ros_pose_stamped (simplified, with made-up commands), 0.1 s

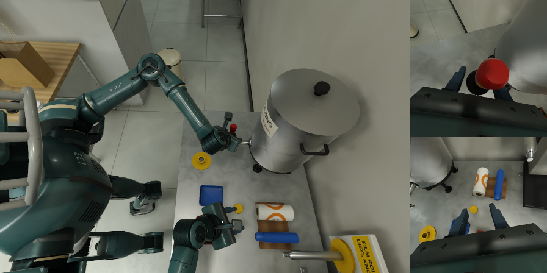R 533 -132 188, 67 12 -73, 18 -98 0, 48. L 593 181 156, 49 46 -74, 70 -72 1, 57. Base. Camera 421 -180 839, 8 48 -87, 99 -14 1
right_pose: {position: {x: 0.5329, y: -0.1319, z: 0.1882}, orientation: {x: -0.926, y: -0.085, z: -0.365, w: 0.033}}
right_gripper: {position: 0.0479}
left_pose: {position: {x: 0.5928, y: 0.1806, z: 0.1561}, orientation: {x: -0.864, y: -0.352, z: -0.336, w: 0.130}}
left_gripper: {position: 0.0569}
base: {forward: 0.0000, left: 0.0000, turn_left: 0.000}

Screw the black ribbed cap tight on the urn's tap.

right_pose: {position: {x: 0.5330, y: -0.1320, z: 0.1887}, orientation: {x: -0.926, y: -0.086, z: -0.366, w: 0.034}}
left_pose: {position: {x: 0.5876, y: 0.1839, z: 0.1559}, orientation: {x: -0.766, y: -0.535, z: -0.295, w: 0.200}}
